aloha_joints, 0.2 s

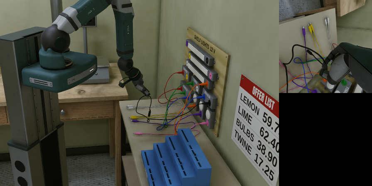R joints -59 49 129 -36 -83, 327 377 172, 74 6 -67, -44 80 -41, 0, tips 18 39 106, 19 49 108, 7 45 63. Torso joints 901. Base. Camera 879 -1002 854, -37 83 -41, 91 41 2
[-1.022, 0.847, 2.255, -0.633, -1.440, 0.00, 0.018, 0.039, 0.106, 0.019, 0.049, 0.108, 0.007, 0.045, 0.063, 0.901, 0.000, 0.000, 0.000]

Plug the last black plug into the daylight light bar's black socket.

[-1.048, 0.838, 2.313, -0.674, -1.474, 0.00, 0.019, 0.047, 0.102, 0.021, 0.041, 0.102, 0.007, 0.045, 0.063, 0.901, 0.000, 0.000, 0.000]
